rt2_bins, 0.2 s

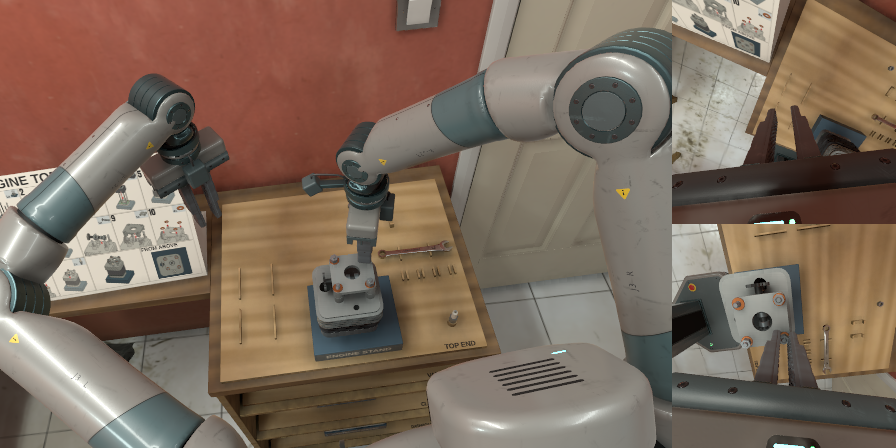R 493 69 232, 0 0 -100, 96 -27 0, 12. L 584 347 285, 0 0 -100, 54 -84 0, 22. Base. Camera -5 151 1017, 59 -4 -81, -12 -99 -4

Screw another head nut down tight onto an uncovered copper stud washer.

0 127 128 128 128 128 128 202 128 128 128 128 128 128 211 128 128 128
